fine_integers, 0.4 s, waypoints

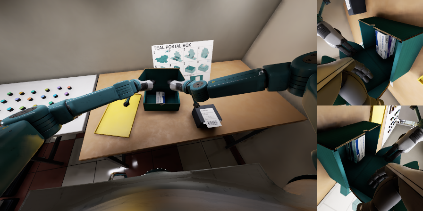R 585 -174 985, 80 -35 -48, 33 94 -12, 51, tips 15 13 124, 21 79 125, 4 80 125. L 609 29 984, 86 14 -49, -9 99 12, 56, tips 15 -10 124, 21 -80 125, 4 -80 125. Base. Head -6 54. Camera 120 -7 1417, 59 -6 -81, -10 -99 0
58509,-17366,98487,2823,20740,-3306,5090,1491,1346,12431,2067,7901,12547,414,7969,12500,60936,2900,98359,-219,20867,1861,5552,1497,-983,12435,2122,-8032,12513,413,-8038,12522,0,0,0,-1008,9406

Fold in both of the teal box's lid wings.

57503,-15602,98628,2156,20833,-2233,5402,1516,1118,12463,2063,8062,12547,417,8061,12509,59579,1460,98476,369,20940,777,5183,1497,-1324,12426,2129,-8062,12514,417,-8046,12489,5,0,0,-1014,9411
